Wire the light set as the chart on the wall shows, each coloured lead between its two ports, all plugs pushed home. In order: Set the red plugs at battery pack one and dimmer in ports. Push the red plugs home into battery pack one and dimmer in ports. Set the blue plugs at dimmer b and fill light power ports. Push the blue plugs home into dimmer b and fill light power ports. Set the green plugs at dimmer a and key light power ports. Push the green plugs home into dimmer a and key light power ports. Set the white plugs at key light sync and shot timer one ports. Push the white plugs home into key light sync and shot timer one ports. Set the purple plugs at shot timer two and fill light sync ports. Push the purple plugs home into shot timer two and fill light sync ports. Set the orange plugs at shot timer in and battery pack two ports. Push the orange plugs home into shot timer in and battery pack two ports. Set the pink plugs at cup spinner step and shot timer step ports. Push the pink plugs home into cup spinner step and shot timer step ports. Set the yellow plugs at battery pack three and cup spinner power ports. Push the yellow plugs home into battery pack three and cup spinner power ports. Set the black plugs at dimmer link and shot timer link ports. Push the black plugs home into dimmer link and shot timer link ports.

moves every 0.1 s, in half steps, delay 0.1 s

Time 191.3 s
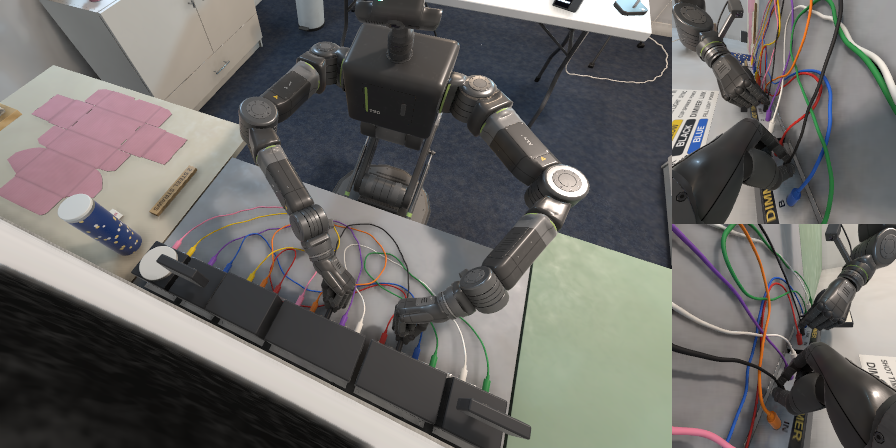C561 R491689297472574439591500458000t517536624i517556626m506544568r490541561l479540555e445635403 L532689279472575440591500458000t516463624i516445626m506455564r490458557l478459552e622646350

R515446546t501497500i500501499 L523446543t499525500i499473499m500501506r500501505l501502506
R518442558t500494500i499506500m500500502r500500502l500500501e480448526 L529440553i500485499e545470521
R520444566t498490500i498512500m500500504l500500502e477446531 L536442557t500505500m500500504r500500502e553470529
R519448573t497486500i498516500m500499504r500500502l500499503e476452535 L541448561i500499500r500500502l500500501
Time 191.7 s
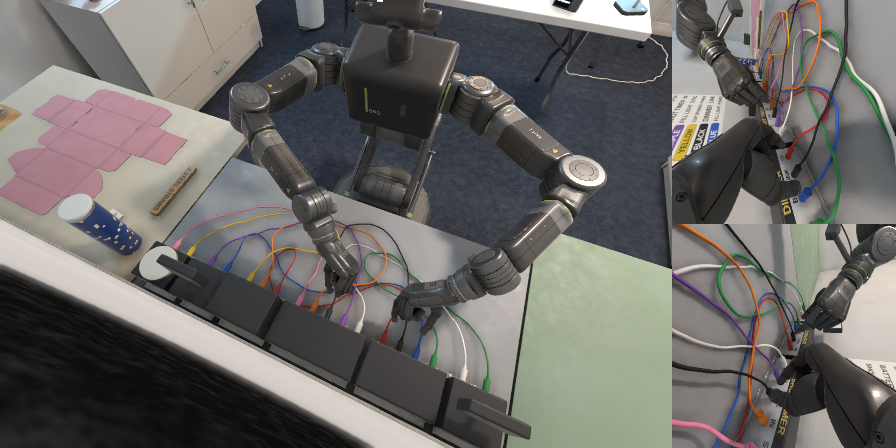C561 R494678307472574439591500458004t518532624i517559625m506544569r490540562l479540556e440624409 L537678288472574439591500459037t515489624i515417625m506456571r490459563l479461558e632640356

R517450576t498483500i499518500m500500503r500500502e475458537 L543450565r500500502
R517450578t499485500i499516500m500500502r500500502l500500502e477462536 L545450566
R516454575r500500502e477468536 L543452562
R517454569m500500501e485468535 L541454557
